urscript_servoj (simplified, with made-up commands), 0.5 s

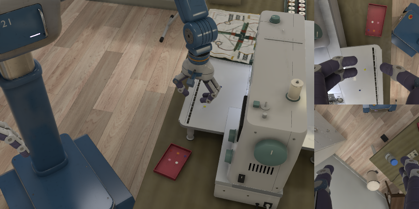R joints 136 0 45 0 -89 -90, 668 -225 484, 3 0 -100, 0 100 0, 126, tips 0 -75 146, 12 74 147, -12 74 147. L joints 140 29 98 -33 -42 37, 535 374 220, 0 0 -100, -85 -52 0, 39, tips 0 32 132, 12 -24 131, -12 -24 131. Torso joints 810. Camera 1175 -189 1006, -60 40 -69, 57 82 -2
right: servoj([2.3721, 0.0000, 0.7785, -0.0002, -1.5474, -1.5700])
right: rq_move(0)
right: set_thumb([0.000, -0.075, 0.146])
right: set_index([0.012, 0.074, 0.147])
right: set_middle([-0.012, 0.074, 0.147])
left: servoj([2.4407, 0.5043, 1.7087, -0.5751, -0.7283, 0.6460])
left: rq_move(176)
left: set_thumb([0.000, 0.032, 0.132])
left: set_index([0.012, -0.024, 0.131])
left: set_middle([-0.012, -0.024, 0.131])
set_torso([0.810])

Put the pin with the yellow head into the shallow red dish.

right: servoj([2.3725, 0.0009, 0.7793, -0.0013, -1.5469, -1.5707])
left: servoj([2.3472, 0.6886, 1.7535, -0.8651, -0.6182, 0.4280])
left: rq_move(204)
left: set_thumb([0.000, 0.020, 0.128])
left: set_index([0.012, -0.020, 0.130])
left: set_middle([-0.012, -0.020, 0.130])
